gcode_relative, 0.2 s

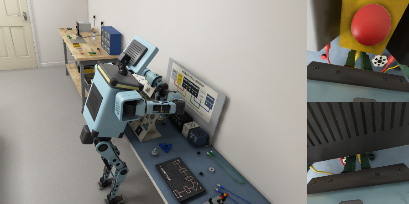R 483 -64 59, -2 -1 -100, 2 -100 1, 14. L 489 79 60, 0 3 -100, 0 -100 -3, 13. Base. Camera -494 -1361 1156, 45 72 -52, 88 -47 12

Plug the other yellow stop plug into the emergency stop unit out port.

T1 G91 G1 X0.0 Y0.0 Z0.0 A0.0 B0.0 C0.0 S0.2
T2 G91 G1 X0.0 Y0.0 Z0.0 A0.0 B0.0 C0.0 S0.5
